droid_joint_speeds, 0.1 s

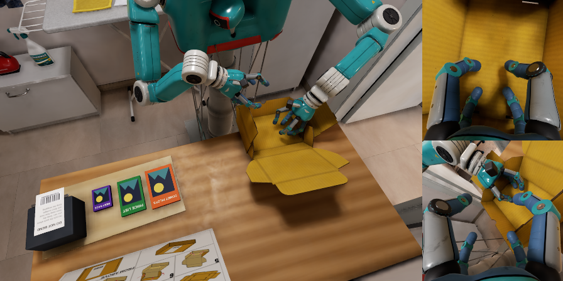R joints 25 17 -19 128 -120 85 -18, 375 -32 174, 20 82 -54, -11 -53 -84, 76, tips 0 -46 123, 46 0 123, 0 43 123, -46 0 123. L joints 58 44 -68 100 -98 54 -73, 443 75 27, 4 -53 -85, -69 -63 36, 51, tips 0 32 123, 32 0 123, 0 -33 123, -32 0 123. Torso joints 481. Base. Camera 781 -302 708, -47 14 -87, 30 95 -1

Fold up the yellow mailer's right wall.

[-0.02, -0.03, 0.39, -1.03, 0.81, -0.71, -1.92, 0.54, 0.000, 0.058, -0.010, -0.087, 0.000, -0.015, 0.000, -0.088, -0.020, 0.087, 0.000, -0.015, 0.01, 0.00, 0.00, 0.00, 0.00, 0.01, 0.01, 0.47, 0.000, 0.000, 0.000, 0.000, 0.000, 0.000, 0.000, 0.010, -0.009, 0.000, 0.000, 0.000, -0.004, 0.000, 0.000, 0.00]
